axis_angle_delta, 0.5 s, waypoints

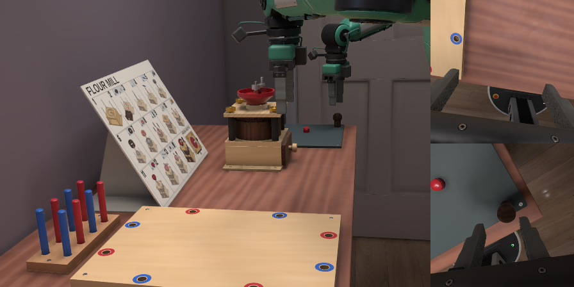R 376 -416 897, 0 0 -100, -38 -92 0, 44. L 458 248 1027, 0 0 -100, -1 -100 0, 108. Base. Camera 318 1379 1253, 24 -93 -26, -97 -24 -6

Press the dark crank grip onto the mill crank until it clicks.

right position: -0.4 -0.6 -0.8; rotation: -0.20 -0.15 0.97 1.9
left position: 0.0 0.0 0.0
base: 0.0 0.0 0.0
